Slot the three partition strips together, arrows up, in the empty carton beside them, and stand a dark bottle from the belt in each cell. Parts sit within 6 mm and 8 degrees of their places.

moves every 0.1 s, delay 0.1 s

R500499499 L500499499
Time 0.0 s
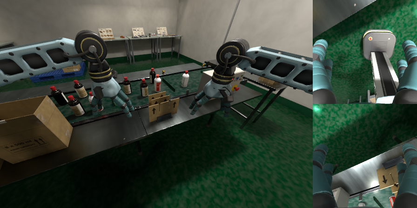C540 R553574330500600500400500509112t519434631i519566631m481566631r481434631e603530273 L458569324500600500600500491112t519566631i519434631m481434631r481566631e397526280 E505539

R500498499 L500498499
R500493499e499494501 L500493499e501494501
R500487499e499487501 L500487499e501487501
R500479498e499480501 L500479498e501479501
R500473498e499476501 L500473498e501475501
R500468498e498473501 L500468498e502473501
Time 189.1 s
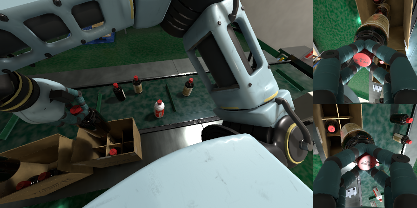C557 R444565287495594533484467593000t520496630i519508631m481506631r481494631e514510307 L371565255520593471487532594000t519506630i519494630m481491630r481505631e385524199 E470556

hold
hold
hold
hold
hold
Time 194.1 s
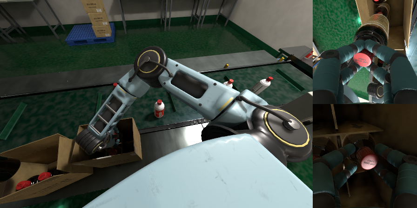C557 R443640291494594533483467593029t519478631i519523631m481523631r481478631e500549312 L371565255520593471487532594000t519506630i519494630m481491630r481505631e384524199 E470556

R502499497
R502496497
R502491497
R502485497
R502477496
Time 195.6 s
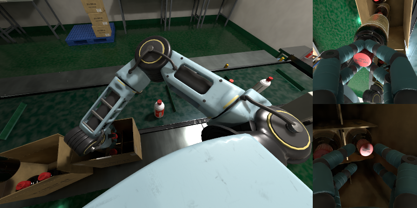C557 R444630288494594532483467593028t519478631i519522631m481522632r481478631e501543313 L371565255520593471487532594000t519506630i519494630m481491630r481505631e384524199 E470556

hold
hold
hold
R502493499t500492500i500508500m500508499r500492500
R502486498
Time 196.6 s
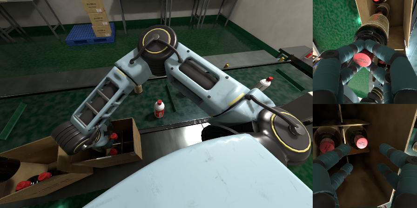C557 R444614287494594532484467593044t519470631i519530631m481530631r481470631e505534315 L371565255520593471487532594000t519506630i519494630m481491630r481505631e385524199 E470556

R524449517499503499500 L504497500
R536462530498504498500 L509497502
R546473541498505498500 L516497504
R554483550498506497500 L528497507
R558488555498507497500 L539497511
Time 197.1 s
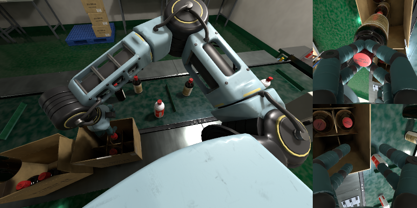C557 R457596298496595530488470594044t519470631i519530631m481530631r481470631e525526325 L374565256520593471487532594000t519506630i519494630m481491630r481505631e385523199 E470556

R560491557497507496500 L551497514
R561491557497507496500 L560498516e505488510
R561491557497507497500 L565498517e507484514
R562492557497507497500 L567498518e508482518
R562492557497507497500 L568497518e509481523
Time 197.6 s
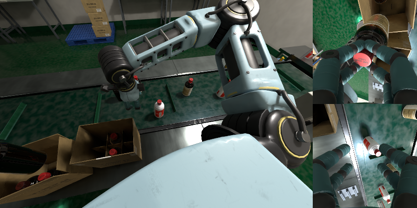C557 R479592320502596526495474596044t519470631i519530631m481530631r481470631e550528330 L394565261519594470487532594000t519506630i519494630m481491630r481505631e386520201 E470556

R561492557498507497500 L568497519e511480526
R561492557498507497500 L568498519e514479529
R561492557498507497500 L568498519500499498500e517479532
R560492557497507497500 L568498518e520480534
R559492555497507497500 L568498518e522481536
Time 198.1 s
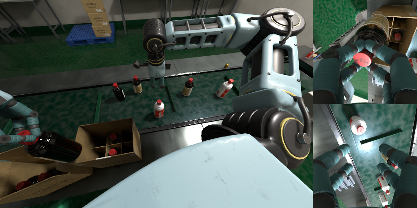C557 R507588348508598521505479598044t519470631i519530631m481530631r481470631e580535324 L425565271519594470486533594000t519506630i519494630m481491630r481505631e392509215 E470556

R553493549498506497500 L567498518e525483537
R545494541499505498500 L565498518e527485537
R533495530499504498500 L558498516e526488534
R522496520 L548498513e523491528
R512497510 L535498509
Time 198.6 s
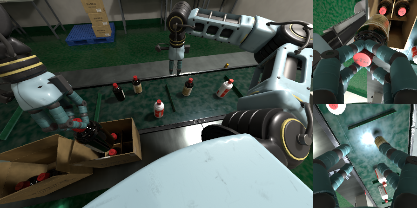C557 R526586366511598516512483598044t519470631i519530631m481530631r481470631e587537320 L452564278519593470486533593000t519506630i519494630m481491630r481505631e403502230 E470556

L523499505
L512498502
L505498499501499499500
hold
hold
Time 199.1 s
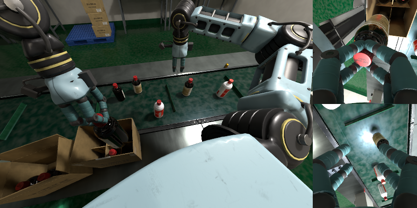C557 R528586368512598516513483598044t519470631i519530631m481530631r481470631e587538320 L461565281520593470486533594000t519506630i519494630m481491630r481505631e407501233 E470556

L500498499
hold
hold
R499499498 L498499498
R498499497 L497499498
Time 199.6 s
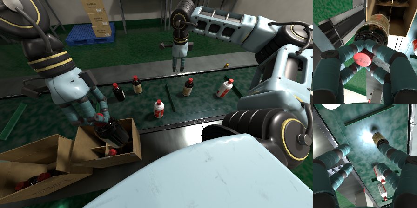C557 R528586368512598516513483598044t519470631i519530631m481530631r481470631e587538320 L461565281521593471486532594000t519506630i519494630m481491630r481505631e407501234 E470556

hold
hold
R499499498 L499498499
hold
hold
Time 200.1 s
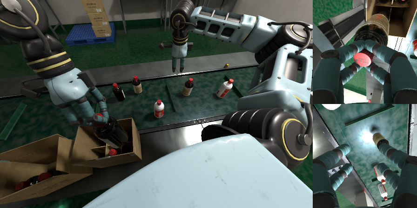C557 R528586368512598516513483598044t519470631i519530631m481530631r481470631e587538320 L460565281521593471486532594000t519506630i519494630m481491630r481505631e406502233 E470556

L500505498
L501513497500500501500t499490495i500516491m500514493r500483491
L503526496500501502500
L505537495500501502500i500515492m500513493r500484491
L507547494500501502500t499491496m500513494r500484492e504508517
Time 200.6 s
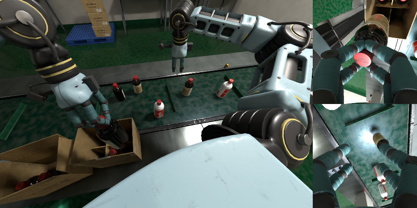C557 R528586368512598516513483598044t519470631i519530631m481530631r481470631e587538320 L461571280519594471486532594000t519506630i519494630m481491630r481505631e407503236 E470556

L508551493500500502500e505509519
L507551491e505510519
L507548490e504512518
L505541492e503512516
L503535494e503512515
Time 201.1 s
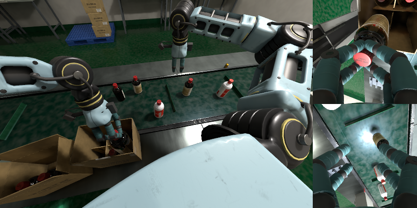C557 R528586368512598516513483598044t519470631i519530631m481530631r481470631e587538320 L464594278517594470486533593000t519506630i519494631m481491630r481505631e408508244 E470556

L501530497e503511514
L500530497500500500500e503512515
L499536498e505515518
L499544498
L499552498500500501500
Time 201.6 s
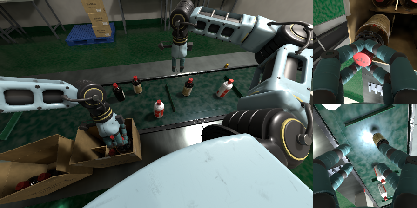C557 R528586368512598516513483598044t519470631i519530631m481530631r481470631e587538320 L465610277517594469486533593000t519506630i519494631m481491630r481505631e410514252 E470556

L499555498
L499555497501500502500
L500551498
L500541498501500501500
L500529498
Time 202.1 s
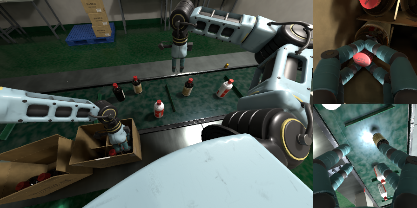C557 R528586368512598516513483598044t519470631i519530631m481530631r481470631e587538320 L464631276515594469485533593000t519506630i519494631m481491630r481504631e414524260 E470556

L499517498
L499509498
hold
hold
hold
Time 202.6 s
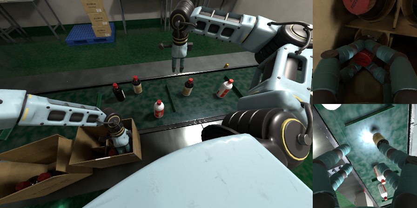C557 R527586368512598516513483598044t519470631i519530631m481530631r481470631e587538320 L464640276515594469485533593000t519506630i519494631m481491630r481504631e416530264 E470556

L500500499t499491496i500514493m500512494r500485492
Lt499497498i500507496m500507496r500493495
Lt499508500i500494499m500496499r500507499
Lt499515501i500486501m500489501r500517501
Lt499516501i500484501m500487501r500518501
